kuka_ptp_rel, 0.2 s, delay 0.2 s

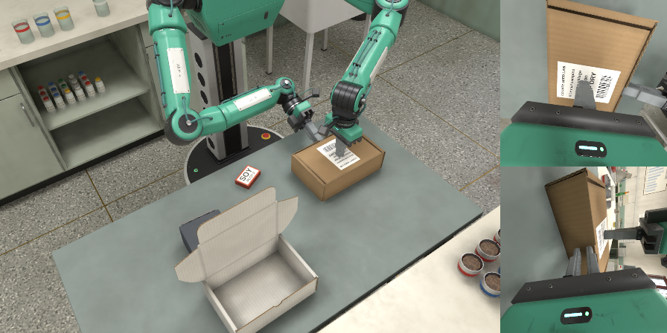R joints 50 22 -96 112 -20 -91 6, 550 -9 55, 93 1 -37, 37 -1 93, 12. L joints 83 11 -97 74 84 -79 -27, 652 -10 86, 2 -1 -100, -100 1 -2, 0. Torso joints 676. Base. Camera 1301 -702 1048, -58 34 -74, 54 84 -5

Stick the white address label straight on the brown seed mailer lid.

R: GRIP(12.0)
L: PTP_REL {A1 -0.22, A2 1.29, A3 -0.14, A4 4.65, A5 -1.04, A6 -0.12, A7 3.47}
